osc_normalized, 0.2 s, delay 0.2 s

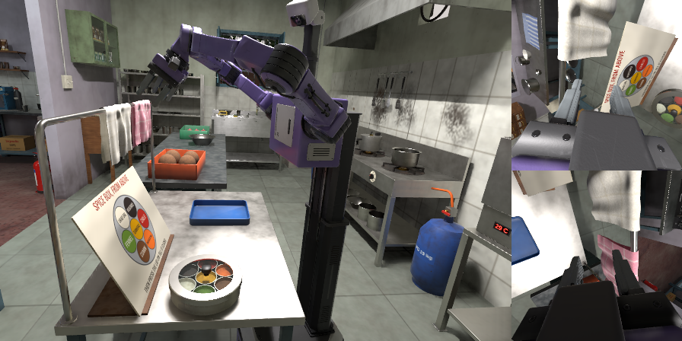R 588 -133 532, 49 -8 -87, 86 -13 49, 47. L 616 104 528, 59 -9 -80, -79 12 -60, 45. Base. Camera 534 1031 573, -27 -92 -28, -96 26 6

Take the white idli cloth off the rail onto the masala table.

[0.177, 0.012, -0.021, -0.002, 0.009, -0.010, 0.00, 0.169, -0.059, -0.021, -0.006, -0.026, -0.009, 0.04, 0.000, 0.000, 0.000]
